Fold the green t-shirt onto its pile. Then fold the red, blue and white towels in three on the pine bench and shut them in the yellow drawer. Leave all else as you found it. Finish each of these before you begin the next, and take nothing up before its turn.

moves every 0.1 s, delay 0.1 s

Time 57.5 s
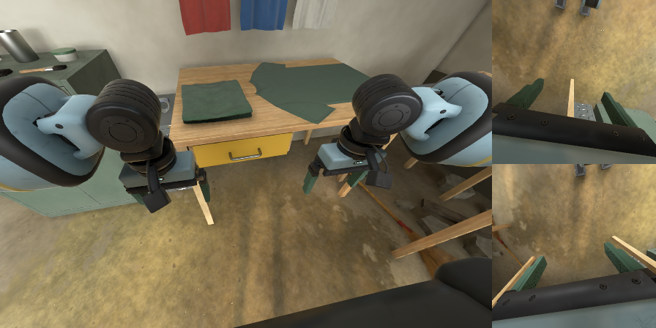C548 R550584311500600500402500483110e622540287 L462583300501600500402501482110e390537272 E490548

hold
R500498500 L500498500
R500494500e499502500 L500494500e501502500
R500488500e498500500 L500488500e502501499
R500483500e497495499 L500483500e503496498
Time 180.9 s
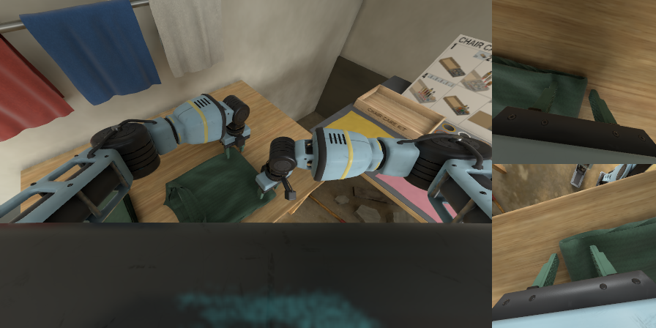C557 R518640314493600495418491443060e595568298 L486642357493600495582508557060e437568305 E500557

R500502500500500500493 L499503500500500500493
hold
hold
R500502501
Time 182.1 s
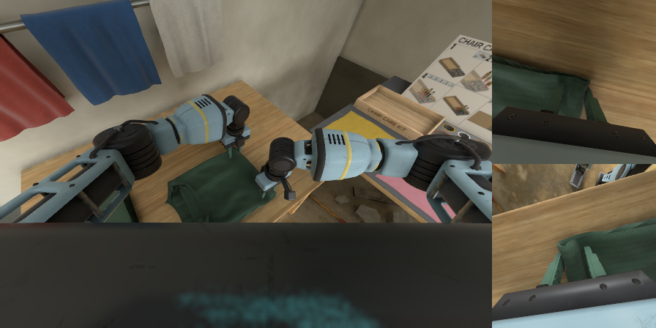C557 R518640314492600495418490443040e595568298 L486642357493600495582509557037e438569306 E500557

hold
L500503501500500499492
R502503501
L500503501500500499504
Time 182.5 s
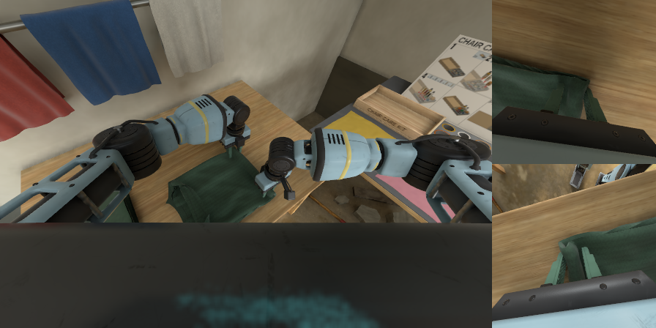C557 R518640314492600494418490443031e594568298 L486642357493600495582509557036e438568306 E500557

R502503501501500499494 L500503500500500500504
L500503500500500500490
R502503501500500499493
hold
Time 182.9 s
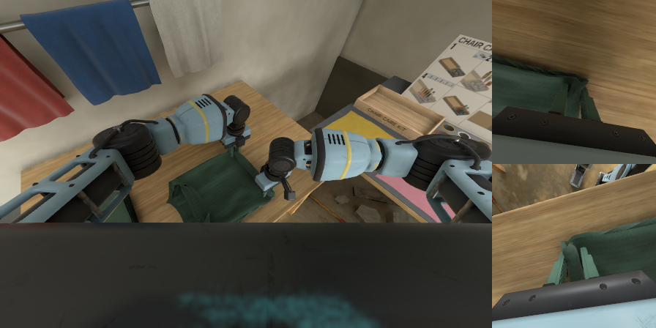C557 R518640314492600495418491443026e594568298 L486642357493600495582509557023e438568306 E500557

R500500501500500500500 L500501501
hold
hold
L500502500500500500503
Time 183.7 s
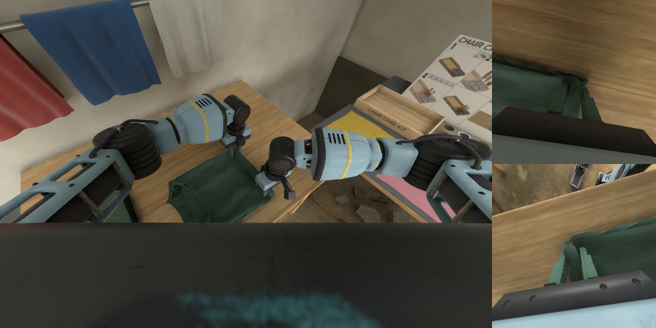C557 R518640314492600495418490443024e594568298 L486642357493600495582509557026e438568305 E500557

hold
hold
hold
R500502500500500500492 L499502500500500500492
hold
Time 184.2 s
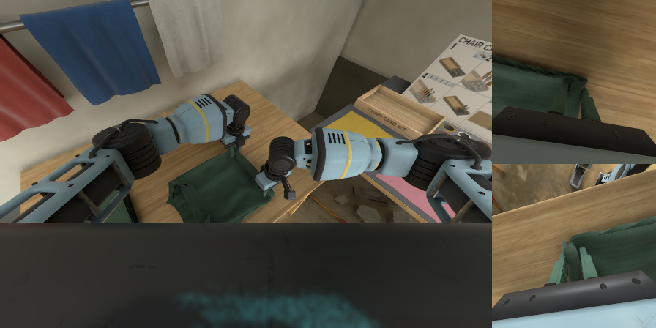C557 R518640314492600495418490443022e594568298 L486641357493600495582509557017e438568305 E500557

L499503500
hold
R501503500500500499493 L499503500500500500493
hold
R501502501500500500494 L499503500500500500494
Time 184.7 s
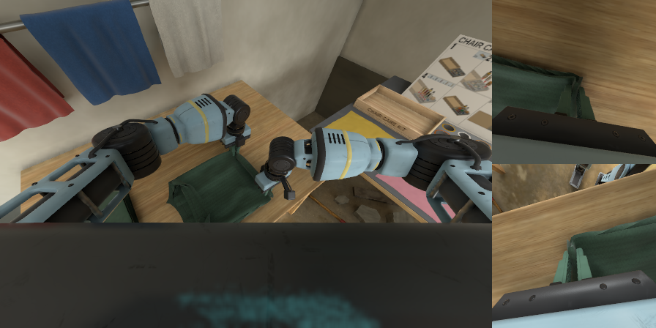C557 R518640314492600495418490443012e594568298 L486641357493600496582508557011e438568306 E500557

R501502501500500500494 L500503501499500500494
hold
L499502500
hold
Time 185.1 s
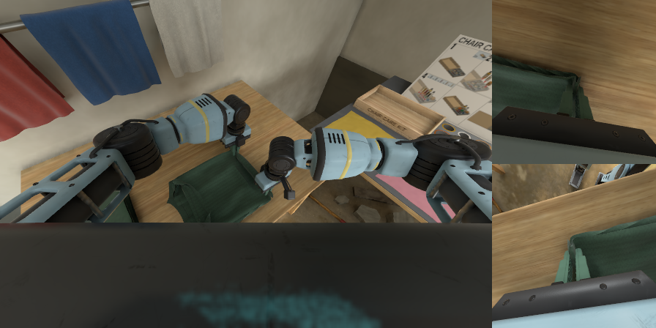C557 R518640314492600495418490443008e594568298 L486641357493600495582509557007e438568306 E500557

hold
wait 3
R501501500501498499500 L499501501501498500500
R501499500501497498500 L499499501501497500500
R501495500502498497500 L498495500501497499500
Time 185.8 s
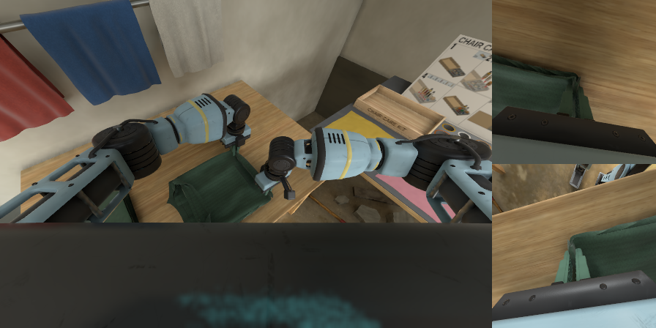C557 R518640314492600495419491443008e594568298 L486641357493600495581508557007e438568305 E500557

R500491499502499497500 L498490499501499498500
R499485499502500497500 L498485499502500497500
R498481498502500496500 L498481498503500497500
R497477498503500496500 L497477498503500496500
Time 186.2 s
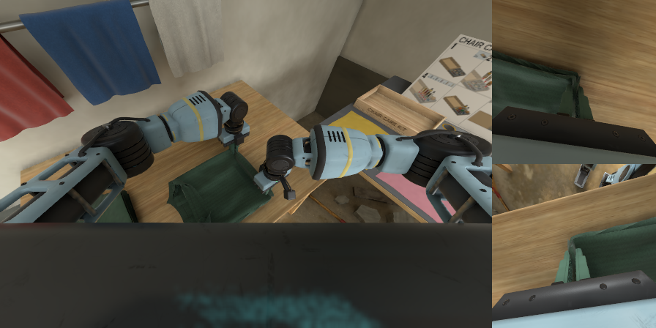C557 R518636313496600497419495441008e593566300 L486637356496600497580505559007e433567306 E500557

R496474498504500495500 L496474497503500495500
R495471497504500494500 L495471496503500494500
R494470496504500494500e487480510 L495471496503500494500
R494469496504500494500 L495470496504500494500
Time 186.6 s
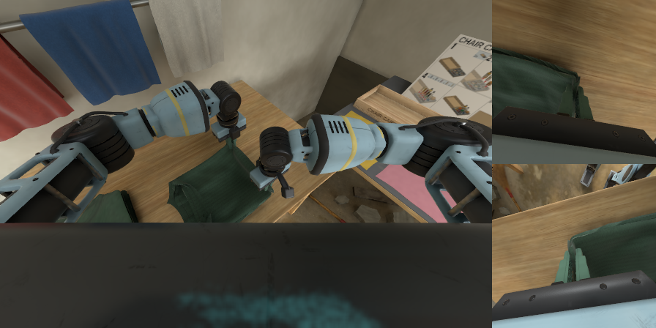C557 R516625312503600503420504441008e590560303 L484626355503600503580496559007e422564306 E500557

R495469496504500494500 L494469495504500495500
R494468496504500494500 L494468495504500494500e476487497
R492468495504500494500 L493468494504500494500
R490467494504500494500 L491467494504500494500
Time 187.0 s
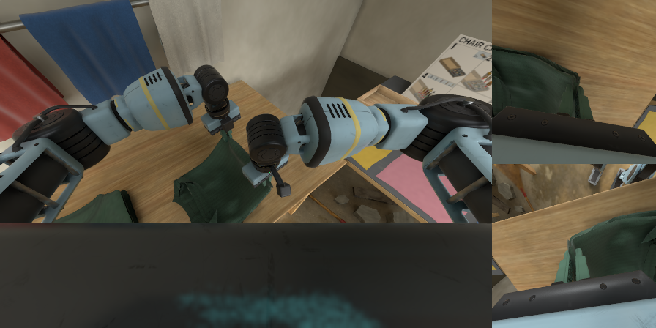C557 R513611310512599509420515441008e583552306 L482612353511599509580486559007e412559305 E500557

R490466493504500493500e476468507 L490467493504500494500
R489465493504500493500e473454505 L489466492504500493500
R488465493505500493500e472447502 L489465492504500493500
R488465492505500493500e470445497 L488465491504500493500
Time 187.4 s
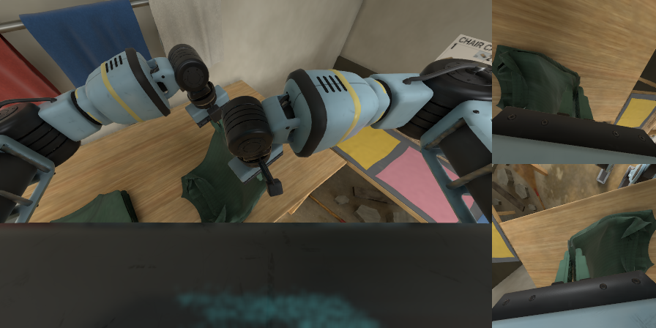C557 R509596308521597515422526443008e573538309 L477598351520597516578474557007e401554302 E500557

R489465493505500493500e473453494 L489466492505500494500
R490465494505501494500e475456490 L490465493505500494500
R491467494504500493500e476459488 L491468494504500493500
R491466496505500493500e477456483 L491466495505500493500e489494493
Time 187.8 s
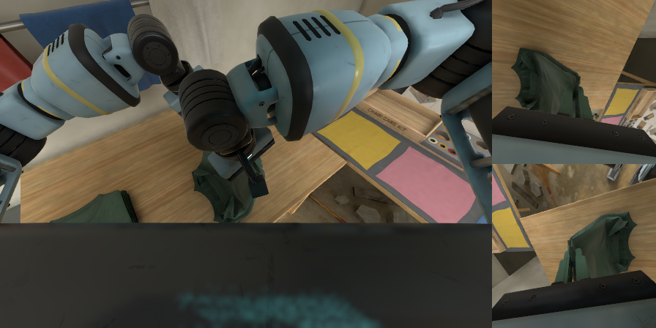C557 R504581304530593523425538445008e562517307 L473582347529593522575463555007e392550297 E500557

R492465497505499493500e478453478 L491464495505499493500e483489489
R494465498505498492500e481457476 L491467494505498493500
R494464498506497492500e484467479 L490465494506497492500
R496469499505497493500 L491469495505497493500
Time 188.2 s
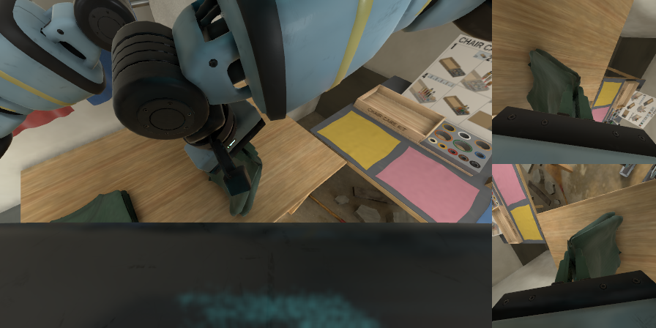C557 R501566303539587530431549447008e552498298 L469568345538588530570452553007e385546293 E500557

R497473501505496494500 L492473496505496494500
R500480504504495495500 L494480498504495495500
R502485505504495496500 L495486498503495495500
R503489506503494496500 L495490498503494496500
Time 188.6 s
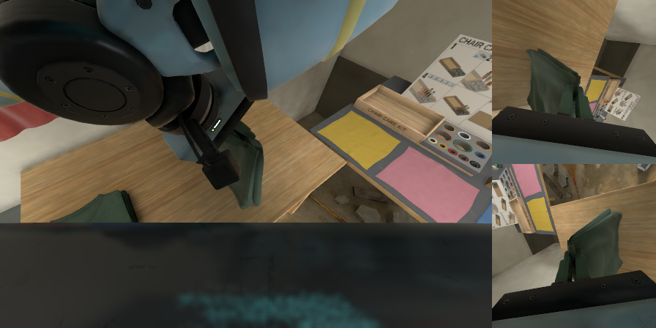C557 R500555303544581538439559447008e548491293 L465556343544581539562442553007e380543289 E500557

R504490507503492496500 L494491498503493497500
R506492509503491497500 L494492497503491497500
R508492511503490498500 L494492497503489497500
R509493513503488498500 L495493496503488498500
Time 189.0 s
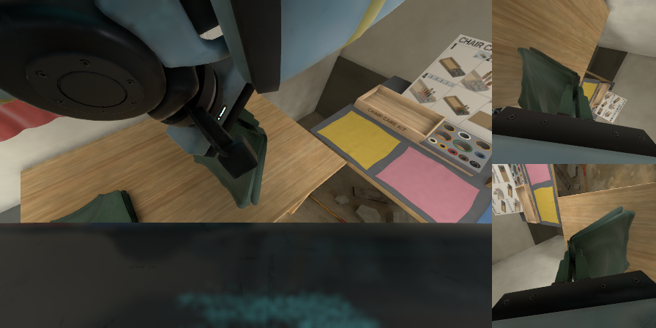C557 R501550306544577547448564443008e551489292 L462552343543577547553437557007e377543286 E500557

R509493514503487497500 L495494495503487498500
R510494516503486497500 L495495494503486498500
R510494518503485498500 L496495494503485498500
R511495520502483499500 L497495494502483499500
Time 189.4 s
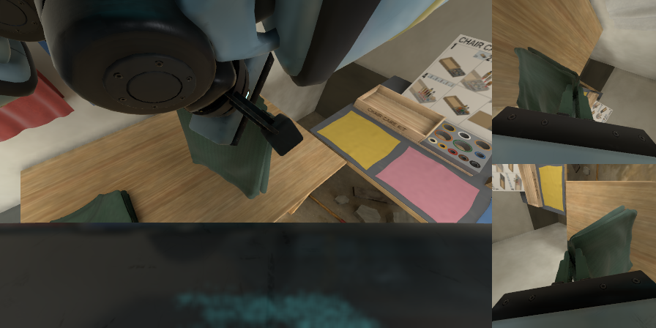C557 R505547312536573557461568438008e559488292 L460549340536574558539432562007e375541284 E500557

R512496522502482499500 L499496493502482499500
R512497524502482499500 L501497493502482500500
R511497524501482499500 L502498493501482500500
R510498523501483499500 L502498493501483500500
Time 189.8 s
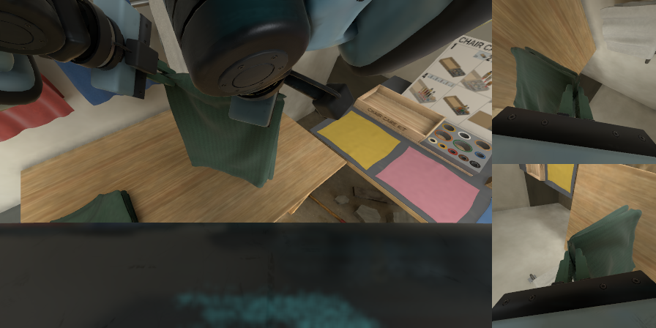C557 R510546322521571567479570432008e573491293 L460547337521571567521430568007e378538288 E500557

R509499521501484500500 L503499494501484500500e517488513
R507499517500487500500 L504499495501487500500e516487511
R505499514500490500500 L503499496500490500500e513487508
R503500510500493500500 L502501497500493500500e509490505
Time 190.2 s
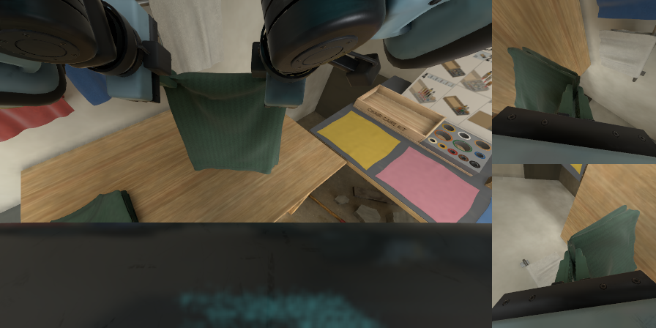C557 R514545331506571571495571430008e586495292 L461547335505570571505429570007e385534293 E500557

R502499506500496500500 L501500498500495500500e505490502
Re504504501 Le502493500
hold
hold
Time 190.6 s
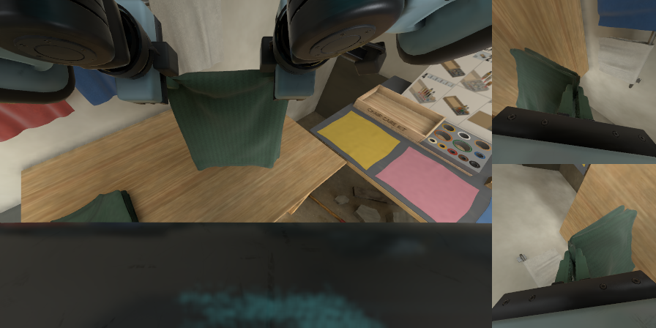C557 R515545334501571571500571429008e591498292 L462547334500570571500429570007e388530295 E500557

hold
R500500500
hold
hold
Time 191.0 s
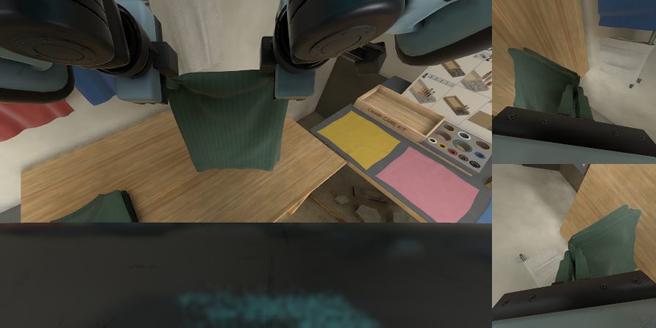C557 R515545334501571571500571429008e591498292 L462547334500570571500429570007e388530295 E500557

hold
hold
hold
hold
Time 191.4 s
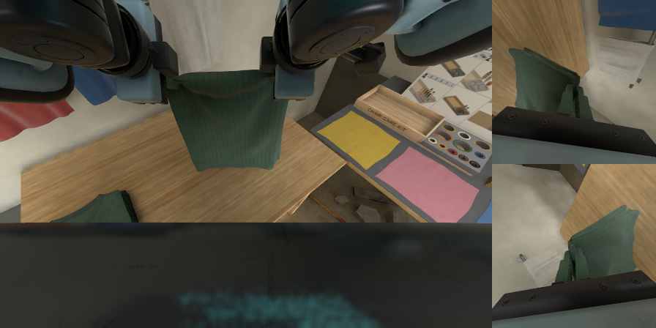C557 R515545334501571571500571429008e591498292 L462547334500570571500429570007e388530295 E500557

hold
hold
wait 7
B499502503
B497506511
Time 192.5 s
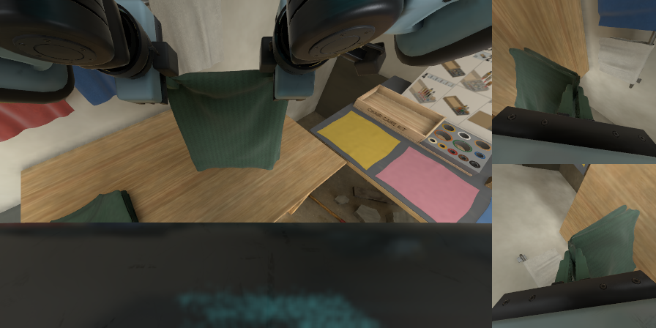C557 R515545334501571571500571429008e591498292 L462547334500570571500429570007e388530295 E500557

B494512520
B492517529
B489522537
B487525545
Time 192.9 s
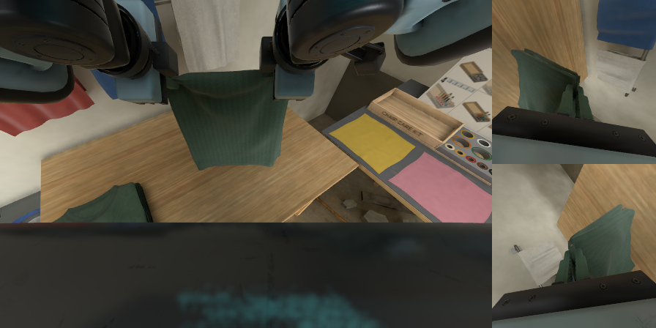C557 R515545334501571571500571429008e593498292 L462547334500571571500429571007e390530297 E500557

B484529551
B483532556
B482534560
B481535563
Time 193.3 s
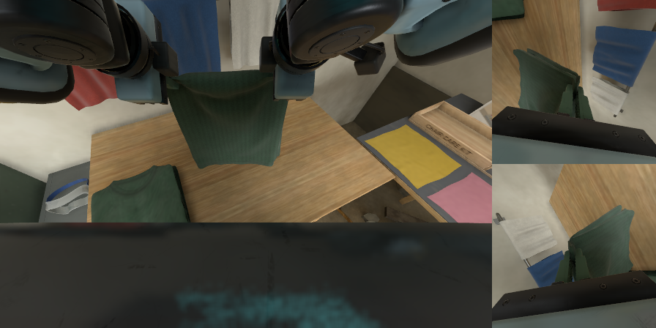C557 R515545334501571571500571429008e594498291 L462547334500570571500429570007e392530298 E500557

B480536564
B480536563
B481535562
R500500499500499500500 B482533559
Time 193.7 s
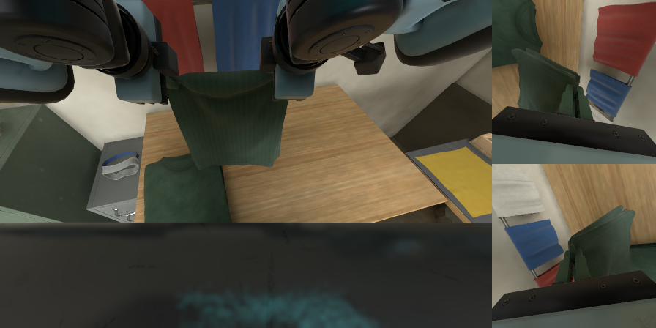C557 R515545334501571571500571429008e595498291 L462547334500570571500429570007e392530298 E500557

B483531555
B485528550
B487524544
B490520536
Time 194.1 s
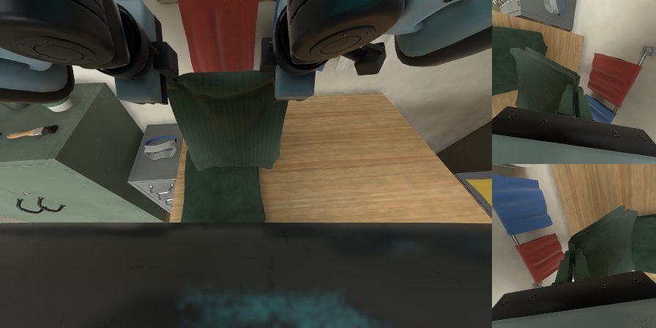C557 R515545334500571571501571429008e594498292 L462547334500570571500429570007e391530297 E500557

R502500501 B492516527
B495511518
B498506510
hold
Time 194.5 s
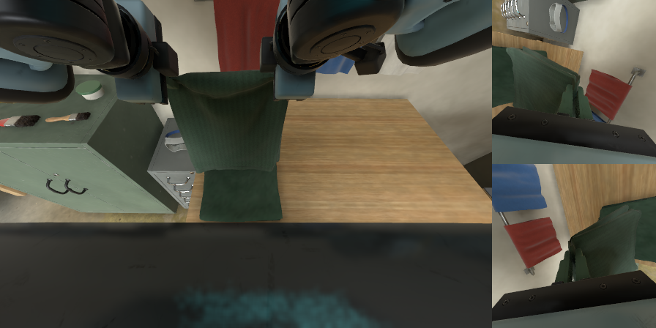C557 R515545334500571571501571429008e592498292 L462547334500570571500429570007e389530295 E500557

hold
hold
hold
hold
